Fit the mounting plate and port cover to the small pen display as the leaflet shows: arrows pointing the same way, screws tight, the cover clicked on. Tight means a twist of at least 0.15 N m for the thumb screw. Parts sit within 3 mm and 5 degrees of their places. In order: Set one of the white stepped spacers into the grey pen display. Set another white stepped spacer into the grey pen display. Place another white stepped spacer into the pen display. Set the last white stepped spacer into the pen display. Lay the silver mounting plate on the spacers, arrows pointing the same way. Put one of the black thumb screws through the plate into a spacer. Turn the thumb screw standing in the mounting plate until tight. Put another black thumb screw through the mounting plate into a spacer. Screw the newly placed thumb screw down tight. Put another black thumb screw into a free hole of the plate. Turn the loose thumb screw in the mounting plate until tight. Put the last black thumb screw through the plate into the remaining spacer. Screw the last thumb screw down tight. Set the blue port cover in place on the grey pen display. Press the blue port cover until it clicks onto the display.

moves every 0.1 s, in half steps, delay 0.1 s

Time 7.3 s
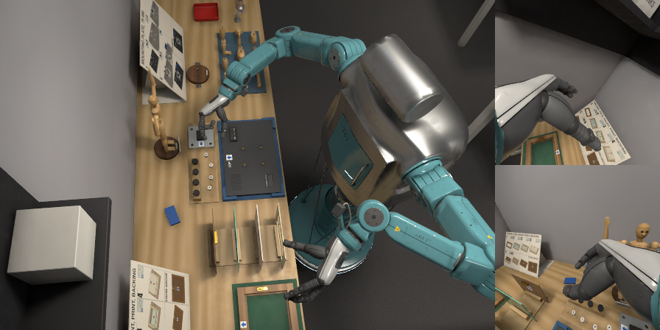C563 R477824439509569428402495483027t515518624i515576625m506544574e547807530 L528747307413549505500489599096t515512623i521394624m504394625e635728301

R474588554511496499500
R474588554510496501500
R472586553510494501500
R472586553510494501500
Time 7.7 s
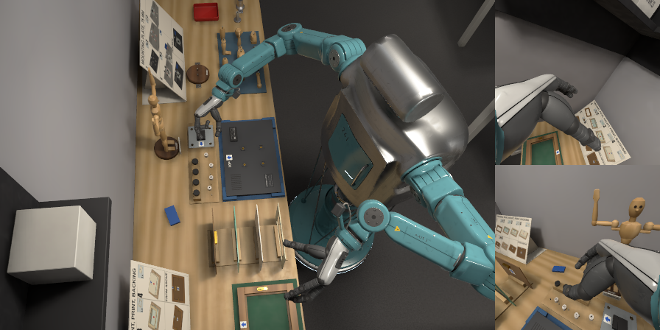C563 R472843451512574433402497479027t515518624i515576625m506544574e548807531 L528747307413549505500489599096t515512623i521394624m504394625e635728301

R472586553510494501500
R474588554510494501500
R475588553511494499500
R475588553513494501500
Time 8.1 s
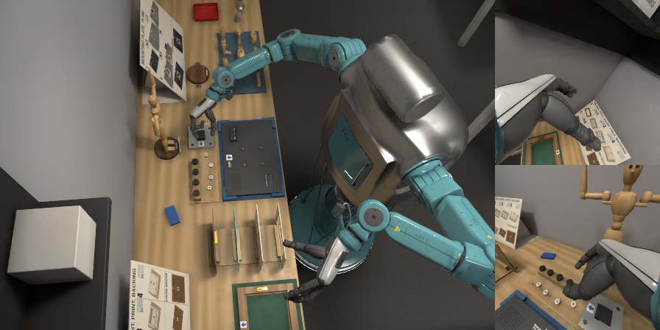C563 R466861463515578439403498474027t515518624i515576625m506544574e547812526 L528747307413549505500489599096t515512623i521394624m504394625e635728301

R474586551511494502500
R476576545510494501500
R484554534507496501500
R490532520507498501500
